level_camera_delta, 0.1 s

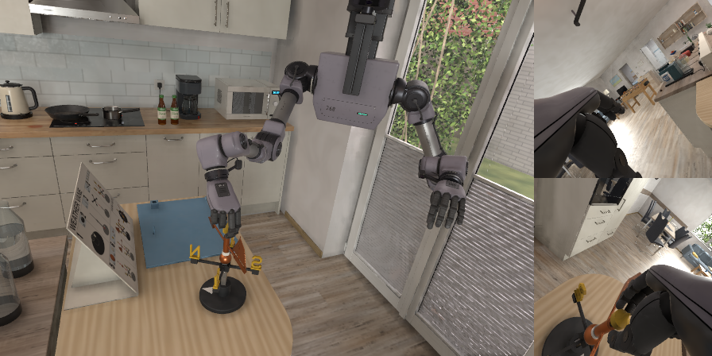R -54 518 759, -2 100 0, 50 1 -87, 31, tips 15 24 124, 22 70 125, 5 70 125, -11 40 66, -27 38 60. L 500 434 750, -26 84 -48, 42 54 72, 96, tips 15 12 123, 26 -105 124, 5 -106 125, -16 -106 122, -40 -102 103. Base. Camera 765, 5 42 91, 99 -11 0

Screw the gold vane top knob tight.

R500499500500461498493t500504500i500495500m500495500r500500500l500501499 L500500500 B500500500
